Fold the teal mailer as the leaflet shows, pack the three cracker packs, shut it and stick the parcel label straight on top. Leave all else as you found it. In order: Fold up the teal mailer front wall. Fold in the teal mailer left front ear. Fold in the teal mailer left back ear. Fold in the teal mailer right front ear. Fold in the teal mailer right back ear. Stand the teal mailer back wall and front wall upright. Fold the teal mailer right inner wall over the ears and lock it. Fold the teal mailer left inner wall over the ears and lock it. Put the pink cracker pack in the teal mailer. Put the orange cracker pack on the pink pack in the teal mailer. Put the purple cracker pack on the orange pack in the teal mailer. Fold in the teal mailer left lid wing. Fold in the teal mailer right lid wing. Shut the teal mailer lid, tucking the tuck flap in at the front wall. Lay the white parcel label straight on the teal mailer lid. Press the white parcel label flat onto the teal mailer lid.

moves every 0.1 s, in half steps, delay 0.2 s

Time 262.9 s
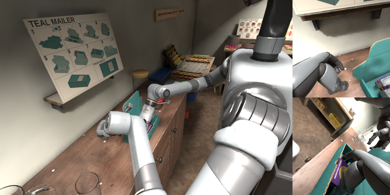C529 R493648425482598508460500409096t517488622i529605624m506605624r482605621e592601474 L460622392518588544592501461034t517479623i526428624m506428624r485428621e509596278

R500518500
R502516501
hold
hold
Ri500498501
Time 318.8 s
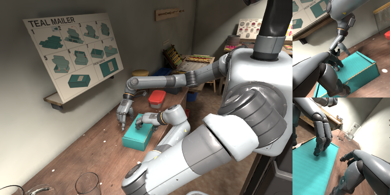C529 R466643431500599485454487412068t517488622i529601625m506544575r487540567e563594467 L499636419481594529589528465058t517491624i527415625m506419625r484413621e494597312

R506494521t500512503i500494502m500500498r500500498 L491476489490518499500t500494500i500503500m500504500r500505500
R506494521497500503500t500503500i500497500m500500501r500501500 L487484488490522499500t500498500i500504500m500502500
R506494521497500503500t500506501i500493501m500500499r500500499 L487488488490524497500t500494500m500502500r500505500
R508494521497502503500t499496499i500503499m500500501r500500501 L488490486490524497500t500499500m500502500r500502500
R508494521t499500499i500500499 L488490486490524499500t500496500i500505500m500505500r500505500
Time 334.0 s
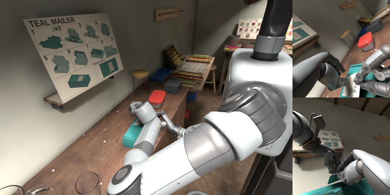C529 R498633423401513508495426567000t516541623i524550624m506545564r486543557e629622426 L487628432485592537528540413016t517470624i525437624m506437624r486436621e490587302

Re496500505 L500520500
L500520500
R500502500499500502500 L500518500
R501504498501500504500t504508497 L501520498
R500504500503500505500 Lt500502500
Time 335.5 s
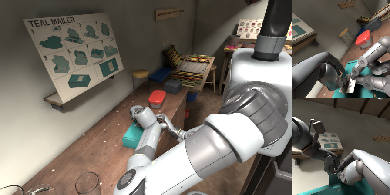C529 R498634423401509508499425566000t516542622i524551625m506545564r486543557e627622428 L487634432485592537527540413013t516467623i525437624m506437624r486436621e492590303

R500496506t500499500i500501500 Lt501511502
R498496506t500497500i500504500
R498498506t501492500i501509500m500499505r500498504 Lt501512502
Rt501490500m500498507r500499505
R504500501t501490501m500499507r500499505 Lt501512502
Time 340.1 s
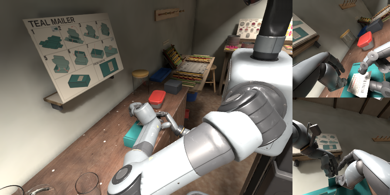C529 R503633424401509508499425566006t517530623i525561625m506544574r487540567e632620428 L486629432485592537528540413016t517470623i525437624m506437624r486436621e489587303

hold
hold
hold
R499500502500496500500t499501500
R499500502500494500500
R499500504500494500500
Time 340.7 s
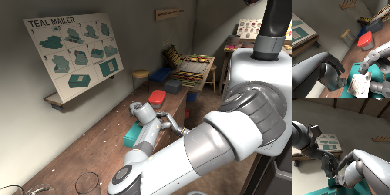C529 R503632423401509508499425566007t517529624i525561625m506544574r487540567e632620428 L486629432485592537528540413016t517470623i525437624m506437624r486436621e489587303

R497500503500492500500
R497500503500492500500t500500499
R497500503500492500500t501500499
hold
hold
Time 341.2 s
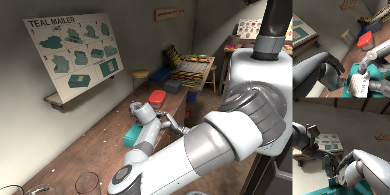C529 R503632424400509502494425565006t516530624i525561625m506544574r487540567e632619432 L486629432485592537528540413016t517470623i525437624m506437624r486436621e489587303

hold
R502502501500498500500 L509500499500502500500
R501502503500496500500 L520500496
R499502502500496500500 L525500495500504500500
R499500502500496500500t500499501 L525500495
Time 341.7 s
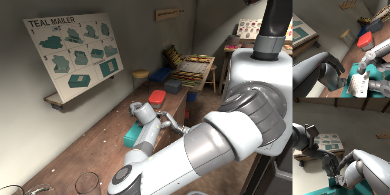C529 R503633424400509499492425565006t517530623i525561625m506544574r487540567e632619433 L487629432485592537527540412016t517470623i525437624m506437624r486436621e490587303

R500500500500494500500 L523502495500504500500
R499500502500494500500 L522502496500504500500
L515500498
hold
hold
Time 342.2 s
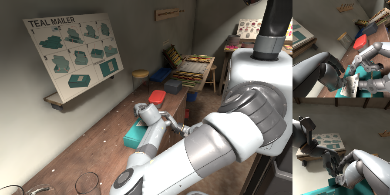C529 R503633424401509495490425565007t517529624i525561625m506544574r487540567e632618436 L493629430486592538525540412016t517470623i525437624m506437624r486436621e491588301

Rt500501500
hold
R501500498500502500500e497502501
R501500498500506500500e497502497
R501500498500508500500e497504491
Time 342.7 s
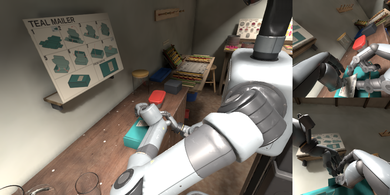C529 R503633424401509494489425565006t517530624i525561625m506544574r487540567e632618436 L494629430486592538524540412016t517470623i525437624m506437624r486436621e491588301

R501502498500506500500t500500499e500504487
R501502498500506500500
R501500498500506500500
hold
hold
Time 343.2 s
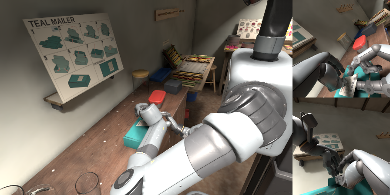C529 R503633424400509500493425565006t517530623i525561625m506544574r487540567e632619434 L494629430486592538524540412016t517470623i525437624m506437624r486436621e491588301

hold
L500504500
L498510499
Rt500499501 L498516499
L500518500
L499518502
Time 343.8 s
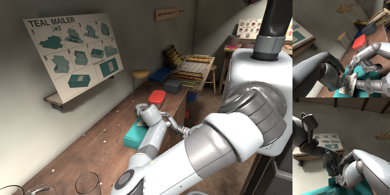C529 R503633424400509501494425565006t517530623i525561625m506544574r487540567e632620433 L494630430486592538524540412016t517470623i525437624m506437624r486436621e491589301

L497516501
Rt500501500 L498514499
L498516499
L498516499498500499500t500503501
Rt501503499 Lt500505502
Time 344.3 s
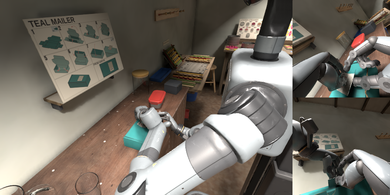C529 R503633424400509501494425565008t516528624i525561625m506544574r487540567e632619433 L493634430486591538524540412013t517466622i525437624m506437624r486436621e492591301

Rt502503499 Lt500506502
Lt500507502
Rt502503499 Lt500508502
Rt500502500 Lt500509502
Lt500510502
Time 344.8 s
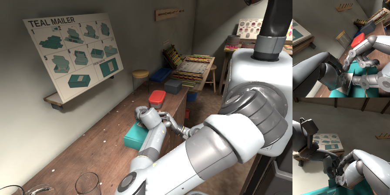C529 R503633424400509501494424565007t517529623i525561625m506544574r487540567e632620433 L493634430486592538524540411011t517465622i525437624m506437624r486436621e492591301

Lt500511503
R499500502 Lt500512503
R504500501 Lt500512503
R507500498 Lt500513502
R508500496 Lt500514502
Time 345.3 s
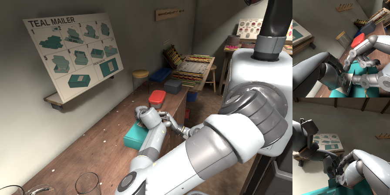C529 R503633424400509501494425565005t517531623i525561625m506544574r487540567e632619433 L493634431486592538524540412012t517466623i525437624m506437624r486436621e492591301

R508500496
R509500497 Lt500515502
R512498495 Lt500515503
R512498495
R512498495 Lt500516503
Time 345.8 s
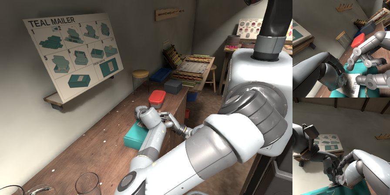C529 R505633423400509501494425565005t517531623i525561625m506544574r487540567e634619433 L493634431486592538524540412013t517467623i525437624m506437624r486436621e492591302

hold
hold
Lt500517502
hold
Lt500518502
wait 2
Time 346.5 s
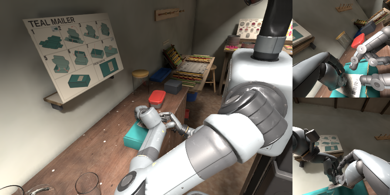C529 R508632422400509501494425565005t517531623i525561625m506544574r487540567e636618432 L493633431486591538524540412014t517468623i525437624m506437624r486436621e492591302

R497500501 Lt500518502
hold
Lt500519502
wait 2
R516486516 L501500496
R533474529503498497500t500499500i500501500 L502486492
R530474537511490493500 L514488490t499515502
R520480538516484488500t500498500i500502500 L526498489t499506501e503500490
R509486538519480485500 L521508492t500489499
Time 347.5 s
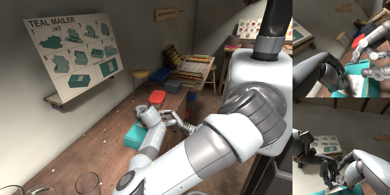C529 R511629425401510501492424565005t517531623i525561625m506544574r487540567e640615434 L493632430486592537524539411027t517480625i525437624m506437624r486436621e492590301

R503490537522478484500t500498500i500502500 L505516497t500484498
R501492536522478484500e511452564 L498524499t501483497
R501492536522478484500t500498500i500502500e509448564 L497524501t501488498
R501492538520478483500e506446561 L497520501t501493499
R501492536521478481500t500498500i500502500e503444558 L497512501t501498500
